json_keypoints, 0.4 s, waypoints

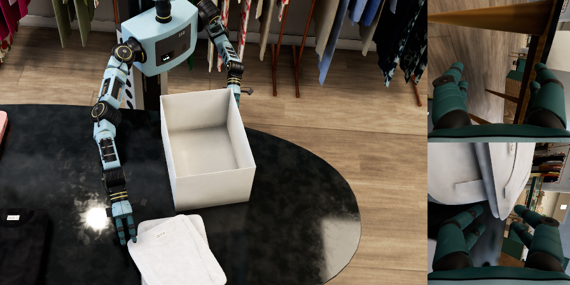R 685 -677 824, 80 -37 -47, 43 -19 88, 50, tips 19 -33 131, 19 33 131, -19 33 131, -19 -33 131. L 419 85 678, 63 -65 -42, 29 -31 91, 112, tips 18 66 131, 19 -66 131, -19 -66 131, -19 66 131. Camera 1410 -1075 2424, -42 45 -79, 68 73 6
{"right": {"points": [589.2, -631.7, 879.9, 670.4, -669.8, 792.9, 700.1, -683.3, 854.5], "thumb": [18.6, -33.3, 131.3], "index": [18.6, 32.7, 131.4], "middle": [-18.6, 32.7, 131.4], "ring": [-18.6, -33.0, 131.4]}, "left": {"points": [344.0, 163.4, 728.7, 438.8, 65.0, 737.5, 400.1, 105.3, 618.2], "thumb": [18.5, 66.2, 130.7], "index": [18.6, -66.0, 130.8], "middle": [-18.6, -66.2, 131.0], "ring": [-18.6, 66.0, 131.1]}}

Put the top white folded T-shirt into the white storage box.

{"right": {"points": [591.5, -636.1, 848.6, 690.9, -683.2, 789.1, 704.2, -689.5, 857.6], "thumb": [18.6, -33.2, 131.3], "index": [18.6, 33.7, 131.4], "middle": [-18.6, 33.7, 131.4], "ring": [-18.6, -33.7, 131.4]}, "left": {"points": [344.0, 163.4, 728.5, 438.8, 65.1, 737.4, 400.2, 105.2, 618.1], "index": [18.6, -66.2, 130.8]}}
